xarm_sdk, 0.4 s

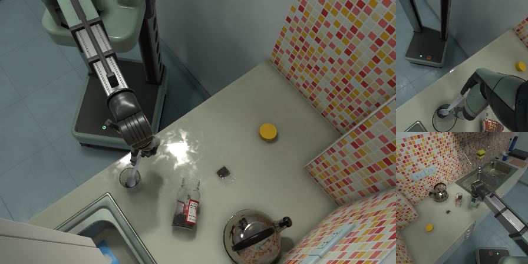R 559 327 999, 49 -24 -84, -75 37 -55, 21, tips 15 22 124, 15 72 126, 6 45 72, -10 40 66. Camera 838 521 2004, -36 -2 -93, -13 99 3
arm.set_servo_cartesian([559.0, 326.7, 999.1, -146.9, 0.3, -116.1])
arm.set_gripper_position(189)
arm.move_thumb(15.2, 21.8, 124.4)
arm.move_index(15.2, 71.7, 125.5)
arm.move_middle(6.5, 44.7, 71.6)
arm.move_ring(-9.7, 40.2, 65.7)

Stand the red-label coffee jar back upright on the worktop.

arm.set_servo_cartesian([544.8, 333.7, 1023.7, -146.9, 0.3, -116.1])
arm.set_gripper_position(181)
arm.move_thumb(15.2, 22.2, 124.4)
arm.move_index(15.2, 71.8, 125.3)
arm.move_middle(6.5, 43.7, 73.5)
arm.move_ring(-9.7, 40.5, 65.2)
